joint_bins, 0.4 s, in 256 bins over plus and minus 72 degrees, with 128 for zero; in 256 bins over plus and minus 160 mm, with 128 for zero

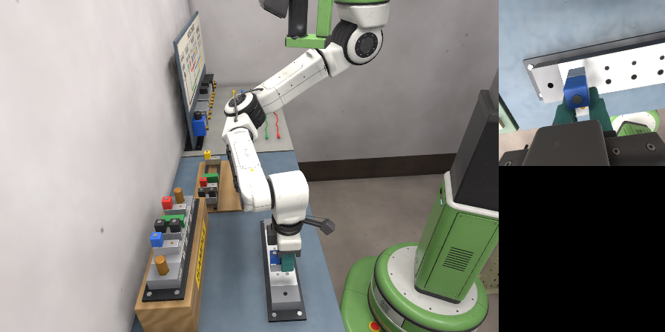R joints -37 65 -92 87 -115 87 -80, 363 483 951, 0 0 -100, 43 -90 0, 21. Torso joints 562. Base. Camera 212 954 1576, 37 -74 -56, -91 -42 -5

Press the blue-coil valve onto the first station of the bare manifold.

127 127 127 127 128 127 127 1 128 128 128 128
